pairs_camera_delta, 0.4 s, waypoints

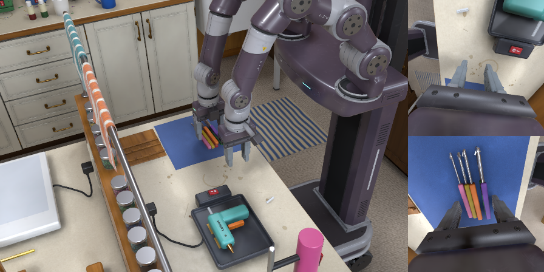R 19 -15 1491, 4 76 64, 91 -29 29, 70. L 95 64 1288, 5 76 64, -93 28 -25, 40. Base. Camera 1780, -4 -76 -64

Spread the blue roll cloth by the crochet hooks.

R: position x=+0 y=+9 z=+11 rotation rx=+0.0 ry=-0.1 rz=-0.1 | L: position x=+0 y=+0 z=+0 | base forward=+0 left=+0 turn_left=+0.0
